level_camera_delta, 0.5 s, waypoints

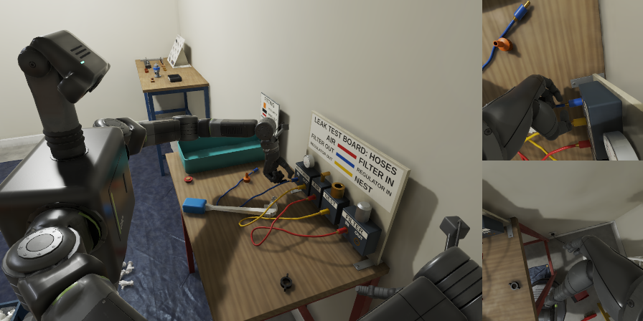R 259 495 317, -41 72 56, 79 59 -18, 96, tips 15 -12 123, 21 106 124, 4 106 125, -13 107 122, -28 104 102. L 177 627 907, 61 57 -54, 37 -82 -44, 10, tips 17 -30 106, 18 -65 108, 6 -45 71, -10 -41 63, -21 -39 58. Base. Camera 1549, 0 51 86, 100 0 0

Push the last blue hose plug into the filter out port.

R501500500t500500500 L451454525498503500499t500500500i500501500m500501504r500501503l500500501 B500500500
